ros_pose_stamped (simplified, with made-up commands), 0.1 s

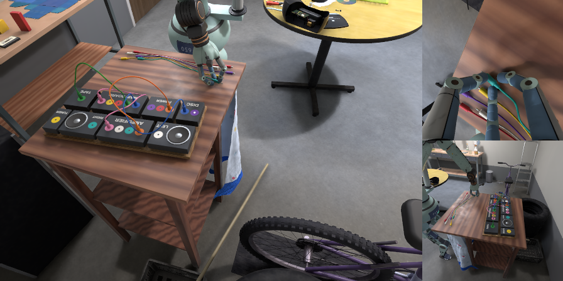R 396 230 889, 1 28 -96, -4 -96 -28, 19, tips 0 -18 146, 15 9 146, -15 9 146. Base. Camera 1146 456 1478, -60 -21 -77, -27 96 -5
pose: {position: {x: 0.3958, y: 0.2301, z: 0.8893}, orientation: {x: -0.989, y: 0.018, z: -0.001, w: 0.144}}
gripper: {position: 0.0195}
thumb: {thumb_x: 0.0000, thumb_y: -0.0178, thumb_z: 0.1462}
index: {index_x: 0.0152, index_y: 0.0090, index_z: 0.1462}
middle: {middle_x: -0.0154, middle_y: 0.0089, middle_z: 0.1463}
base: {forward: 0.0000, left: 0.0000, turn_left: 0.000}

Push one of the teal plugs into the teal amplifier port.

pose: {position: {x: 0.3954, y: 0.2341, z: 0.8873}, orientation: {x: -0.990, y: 0.014, z: 0.002, w: 0.138}}
gripper: {position: 0.0151}
thumb: {thumb_x: 0.0000, thumb_y: -0.0187, thumb_z: 0.1462}
index: {index_x: 0.0126, index_y: 0.0073, index_z: 0.1462}
middle: {middle_x: -0.0114, middle_y: 0.0069, middle_z: 0.1463}
base: {forward: -0.0001, left: 0.0000, turn_left: 0.000}
